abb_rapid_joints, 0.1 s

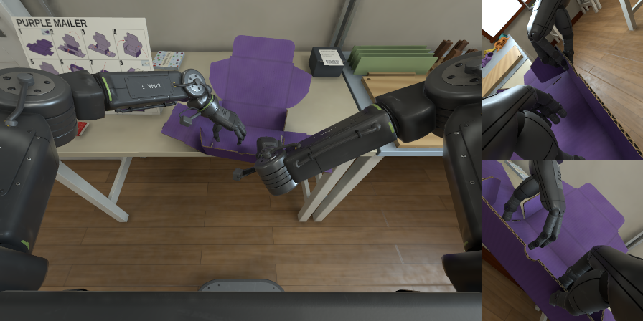R joints 95 24 -126 124 24 -81 121, 472 -57 881, 24 0 -97, 97 -1 24, 0, tips 14 35 105, 18 45 106, 3 43 104, -11 41 102, -23 39 91. L joints 89 24 -113 71 -44 50 107, 547 40 870, -1 0 -100, 14 99 0, 53, tips 13 -7 105, 18 -72 106, 3 -72 106, -10 -72 102, -23 -74 92. Torso joints 714. Base. Head 0 55. Camera 127 0 1373, 56 0 -83, 0 -100 0
T_ROB_R: MoveAbsJ [95.1,24.4,-125.7,124.3,23.5,-80.9,121.3], vmax, fine, tool0;
T_ROB_R: g_MoveTo 0.0;
T_ROB_R: Set_thumb [13.6,34.6,104.6];
T_ROB_R: Set_index [17.9,44.7,106.3];
T_ROB_R: Set_middle [3.4,43.1,103.7];
T_ROB_R: Set_ring [-10.6,41.2,101.6];
T_ROB_R: Set_little [-22.9,39.0,91.4];
T_ROB_L: MoveAbsJ [89.0,23.5,-113.5,70.8,-44.0,49.7,106.9], vmax, fine, tool0;
T_ROB_L: g_MoveTo 52.8;
T_ROB_L: Set_thumb [12.9,-6.6,104.7];
T_ROB_L: Set_index [17.6,-72.2,105.6];
T_ROB_L: Set_middle [3.2,-71.9,105.8];
T_ROB_L: Set_ring [-10.1,-72.2,102.3];
T_ROB_L: Set_little [-23.2,-73.7,91.6];
Set_torso [714.1];
Set_base [0.0,0.0,0.0];
Set_head [0.2,55.5];

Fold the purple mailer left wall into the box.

T_ROB_R: MoveAbsJ [95.2,24.6,-125.7,124.3,23.5,-80.7,121.2], vmax, fine, tool0;
T_ROB_R: Set_thumb [16.5,68.7,84.0];
T_ROB_R: Set_index [14.9,18.7,92.2];
T_ROB_R: Set_middle [4.2,36.9,100.1];
T_ROB_R: Set_ring [-10.0,40.1,101.1];
T_ROB_R: Set_little [-23.2,39.4,91.7];
T_ROB_L: MoveAbsJ [86.3,24.8,-114.9,73.7,-45.8,45.2,106.2], vmax, fine, tool0;
T_ROB_L: g_MoveTo 53.0;
T_ROB_L: Set_thumb [12.9,-7.4,104.6];
T_ROB_L: Set_index [17.7,-72.0,105.6];
T_ROB_L: Set_middle [3.2,-71.7,105.7];
T_ROB_L: Set_ring [-10.1,-72.9,102.3];
